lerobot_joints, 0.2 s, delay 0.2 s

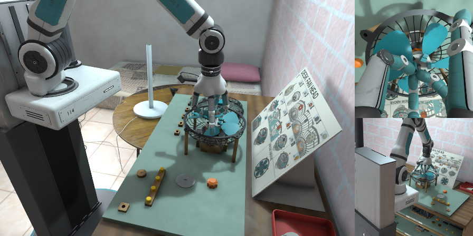R joints -20 24 110 4 45 -22, 532 189 148, 2 5 -100, 76 64 5, 6, tips 0 -10 132, 94 -30 144, 7 9 133, -7 9 132, -111 -36 130. Torso joints 674. Base. Camera 731 -505 567, -35 78 -52, 91 41 0
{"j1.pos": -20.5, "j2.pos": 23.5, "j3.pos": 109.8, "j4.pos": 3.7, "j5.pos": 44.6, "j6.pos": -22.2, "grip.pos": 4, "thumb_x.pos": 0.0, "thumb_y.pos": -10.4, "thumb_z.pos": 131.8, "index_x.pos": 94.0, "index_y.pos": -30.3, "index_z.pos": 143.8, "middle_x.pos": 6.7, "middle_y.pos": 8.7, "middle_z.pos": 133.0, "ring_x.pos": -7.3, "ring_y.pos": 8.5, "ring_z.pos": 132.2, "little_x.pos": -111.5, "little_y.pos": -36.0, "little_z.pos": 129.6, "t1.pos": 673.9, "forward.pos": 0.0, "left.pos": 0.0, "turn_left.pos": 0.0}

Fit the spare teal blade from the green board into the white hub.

{"j1.pos": -20.5, "j2.pos": 24.6, "j3.pos": 110.1, "j4.pos": 3.7, "j5.pos": 43.3, "j6.pos": -22.8, "grip.pos": 0, "thumb_x.pos": 0.0, "thumb_y.pos": -6.6, "thumb_z.pos": 128.2, "index_x.pos": 98.1, "index_y.pos": -31.5, "index_z.pos": 140.5, "middle_x.pos": 3.9, "middle_y.pos": 4.9, "middle_z.pos": 129.5, "ring_x.pos": -4.4, "ring_y.pos": 5.9, "ring_z.pos": 129.5, "little_x.pos": -110.7, "little_y.pos": -36.0, "little_z.pos": 130.4, "t1.pos": 673.9, "forward.pos": 0.0, "left.pos": 0.2, "turn_left.pos": 0.0}
